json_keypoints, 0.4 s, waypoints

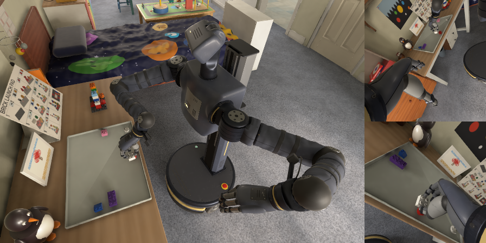R 453 -2 78, 0 0 -100, 99 -13 0, 13, tips 14 27 124, 17 66 125, 7 44 68, -10 40 61, -21 39 55. L 222 471 284, 0 -1 -100, -71 70 0, 96, tips 15 12 123, 21 -106 124, 4 -106 125, -13 -107 122, -28 -104 102. Base. Camera 499 571 902, -33 -58 -74, -88 48 2
{"right": {"points": [452.9, -1.9, 198.3, 436.5, 0.3, 78.3, 469.7, -3.9, 78.3], "thumb": [14.0, 26.6, 123.9], "index": [16.8, 66.3, 125.0], "middle": [6.6, 43.6, 68.3], "ring": [-9.6, 40.0, 60.6], "little": [-20.7, 39.3, 55.0]}, "left": {"points": [222.2, 471.9, 403.6, 181.2, 512.1, 283.3, 263.5, 430.3, 283.9], "thumb": [15.1, 12.0, 123.1], "index": [21.1, -105.7, 124.2], "middle": [4.0, -106.2, 125.3], "ring": [-12.5, -106.9, 121.6], "little": [-28.1, -104.4, 102.2]}, "base": [0.0, 0.0, 0.000]}

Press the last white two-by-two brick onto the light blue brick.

{"right": {"points": [461.6, -98.9, 223.5, 451.9, -96.7, 103.5, 471.8, -99.2, 103.5], "thumb": [19.8, 60.6, 109.8], "index": [20.8, 34.0, 110.2], "middle": [6.6, 43.6, 64.4], "ring": [-9.6, 41.0, 56.8], "little": [-21.0, 40.3, 52.4]}, "left": {"points": [221.5, 471.3, 404.1, 180.3, 511.6, 283.9, 262.8, 430.1, 284.2]}, "base": [1.0, 0.0, 0.000]}
